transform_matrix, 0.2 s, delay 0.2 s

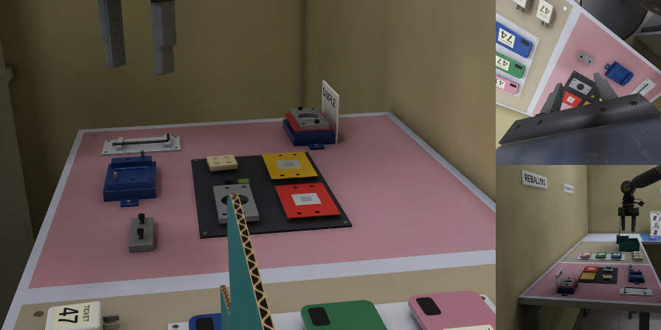R 375 -221 227, -1 0 -100, -51 86 0, 60. Camera 204 -869 368, 38 85 -37, 91 -42 -2
matrix: -0.861 -0.509 -0.009 0.375 -0.509 0.861 -0.003 -0.221 0.009 0.002 -1.000 0.227; gripper: 0.060

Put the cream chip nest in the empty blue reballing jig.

matrix: -0.627 -0.779 -0.008 0.433 -0.779 0.627 -0.005 -0.153 0.009 0.003 -1.000 0.183
